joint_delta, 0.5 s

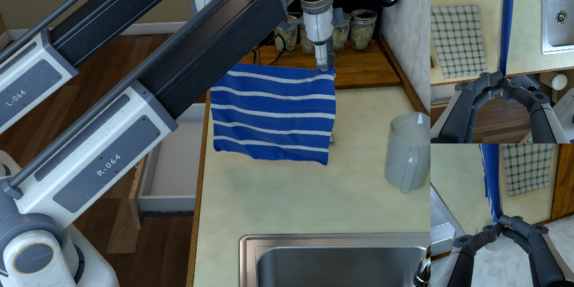R joints 9 115 254 2 -100 -44, 718 -274 1211, 27 -2 -96, 79 58 21, 0, tips 0 -5 143, 12 4 144, -12 7 145. L joints -22 118 222 10 -111 63, 587 -90 1217, 3 -19 -98, -80 -59 9, 0, tips 0 4 143, 12 -7 146, -12 -5 145. Torso joints 649. Camera -27 -782 1693, 50 61 -61, 73 -67 -7

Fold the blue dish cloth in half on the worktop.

Rt500506496i500495498m500492497 Lt500492496i500509496m500506498
